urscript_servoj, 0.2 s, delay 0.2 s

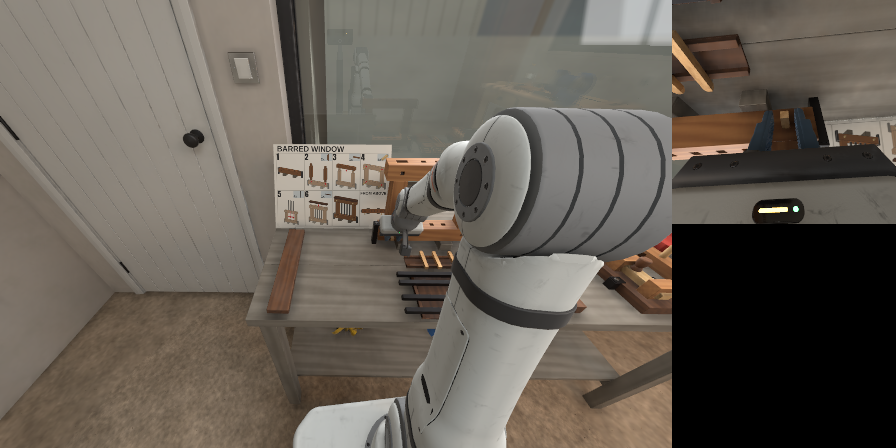R joints 12 6 125 8 20 -12, 545 -92 823, 48 -6 -87, 11 99 0, 26. Torso joints 268. Base. Camera 9 142 1312, 78 -8 -62, -10 -100 0
servoj([0.2077, 0.1098, 2.1768, 0.1342, 0.3500, -0.2128])
rq_move(195)
set_torso([0.268])
set_base([0.000, 0.000, 0.0000])

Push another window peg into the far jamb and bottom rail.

servoj([0.2930, 0.0090, 2.2480, 0.2297, 0.3916, -0.3740])
set_base([0.000, 0.000, -0.0005])
